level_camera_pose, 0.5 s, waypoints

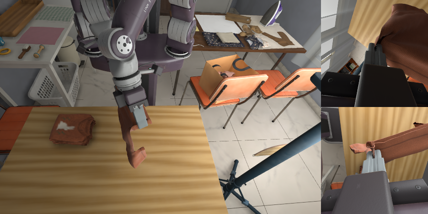R -107 410 462, 24 97 -10, 29 -17 -94, 3. L -24 410 268, 26 91 -31, -37 39 84, 3. Base. Camera 1528, 6 78 63, 100 -8 0
R473603365524597490529483406003 L494602317526591469463539584003 B500500500

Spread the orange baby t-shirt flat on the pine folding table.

R473603366523597491529484406002 L494602317526591468464540584001
